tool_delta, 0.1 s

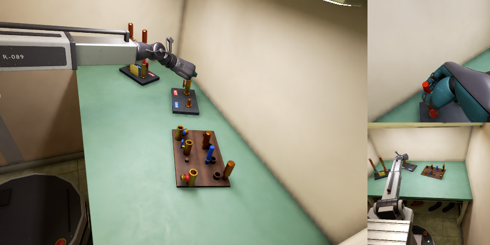R 104 458 940, 34 66 67, 90 -2 -43, 8, tips 14 34 122, 24 57 122, 4 58 122, -8 29 64, -17 31 57. Base. Camera 605, 10 64 76, 99 -15 0

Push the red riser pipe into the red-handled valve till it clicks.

R492500506500500500492t502531484i498489496m501481490r500500499l501500501 B500500500
